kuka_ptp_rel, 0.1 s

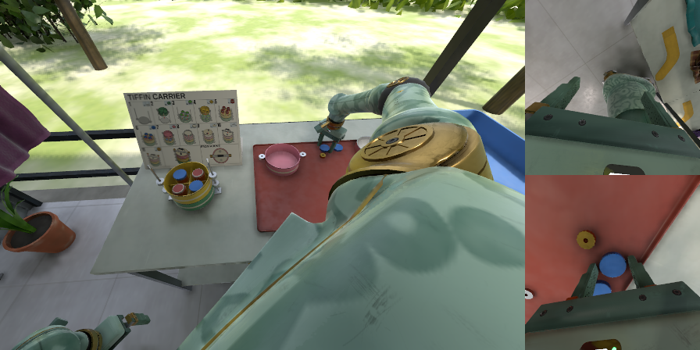R joints 49 81 -84 50 132 -65 -104, 284 -722 819, 1 0 -100, 99 -15 1, 55. L joints 2 5 -8 112 56 -136 61, 343 218 769, 0 0 -100, 0 -100 0, 110. Torso joints 355. Base. Head -50 52. Camera 109 -58 1385, 40 -47 -78, -76 -65 0

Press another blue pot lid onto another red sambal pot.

R: PTP_REL {A1 0.01, A2 -0.05, A3 0.00, A4 -0.08, A5 0.01, A6 -0.03, A7 -0.02}
